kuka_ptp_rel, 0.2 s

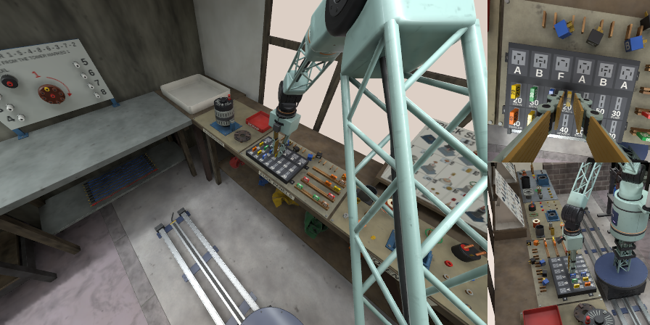R joints -45 49 89 0 43 45, 642 616 54, 0 0 -100, 0 -100 0, 22. Torso joints 155. Base. Camera 35 266 711, 47 48 -74, 71 -70 0

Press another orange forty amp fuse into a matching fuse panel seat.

PTP_REL {A1 0.14, A2 -1.06, A3 0.14, A4 0.01, A5 0.85, A6 -0.64}
